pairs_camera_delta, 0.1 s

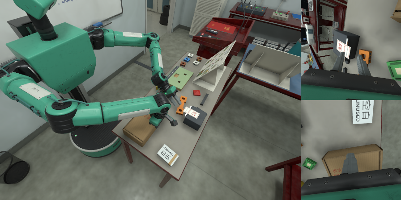R 40 144 763, -3 62 78, -56 63 -53, 0. L 179 23 894, 62 75 24, -54 19 82, 34. Base. Camera 826, 3 -62 -78

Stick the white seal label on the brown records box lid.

R: position x=+0 y=+0 z=+0 | L: position x=+24 y=-1 z=+9 rotation rx=-2.7 ry=+2.4 rz=-2.3 | base forward=+0 left=+0 turn_left=+0.0
